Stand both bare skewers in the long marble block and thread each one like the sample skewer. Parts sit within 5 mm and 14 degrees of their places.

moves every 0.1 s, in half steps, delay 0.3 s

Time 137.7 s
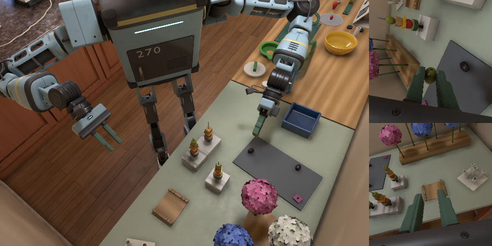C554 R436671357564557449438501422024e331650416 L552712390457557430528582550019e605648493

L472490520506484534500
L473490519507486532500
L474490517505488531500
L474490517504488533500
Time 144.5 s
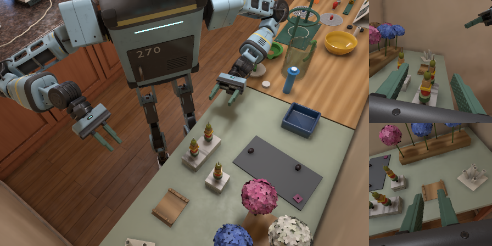C554 R436671357564557449438501422024e331650416 L521694417450500414414509550070e590671526

done
